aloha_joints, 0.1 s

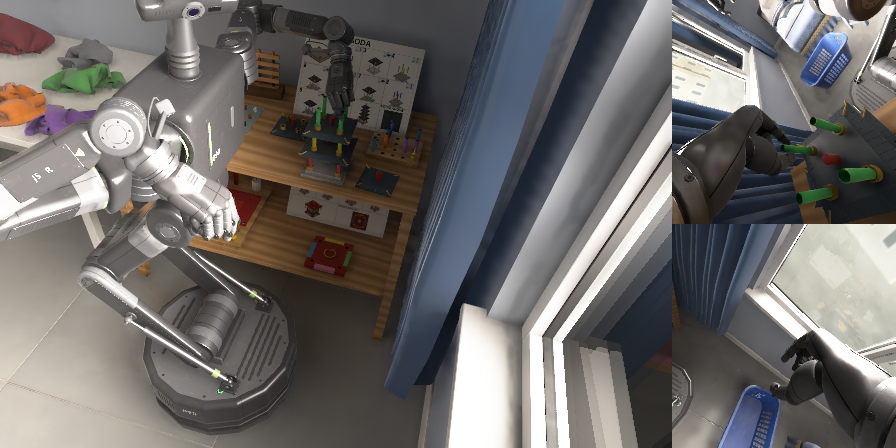R joints 77 120 -23 141 121 -81 29, 207 -336 1161, 1 0 -100, 100 8 1, 23, tips 15 20 125, 15 73 125, 7 44 74, -10 40 66, -22 39 59. L joints 101 110 -93 126 127 -69 -86, 277 358 995, 34 -7 -94, 0 100 -7, 5, tips 15 -31 124, 16 -58 126, 7 -45 65, -10 -43 57, -22 -41 52. Torso joints 281. Base. Camera 500 -852 1757, -12 70 -70, 97 24 8
[1.769, 1.917, -1.626, 2.191, 2.221, -1.200, -1.495, 0.05, 0.015, -0.031, 0.124, 0.016, -0.058, 0.126, 0.007, -0.045, 0.065, -0.010, -0.043, 0.057, -0.022, -0.041, 0.052, 1.336, 2.088, -0.395, 2.454, 2.104, -1.416, 0.514, 0.24, 0.015, 0.020, 0.125, 0.015, 0.073, 0.125, 0.007, 0.044, 0.074, -0.010, 0.040, 0.066, -0.022, 0.039, 0.059, 0.281, 0.000, 0.000, 0.000]

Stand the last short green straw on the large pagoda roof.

[1.786, 1.917, -1.555, 2.179, 2.253, -1.271, -1.452, 0.15, 0.015, -0.023, 0.124, 0.015, -0.068, 0.125, 0.007, -0.045, 0.067, -0.010, -0.042, 0.059, -0.022, -0.040, 0.054, 1.337, 2.088, -0.395, 2.455, 2.104, -1.416, 0.514, 0.24, 0.015, 0.020, 0.125, 0.015, 0.074, 0.125, 0.007, 0.044, 0.074, -0.010, 0.040, 0.066, -0.021, 0.039, 0.059, 0.282, 0.000, 0.000, 0.000]
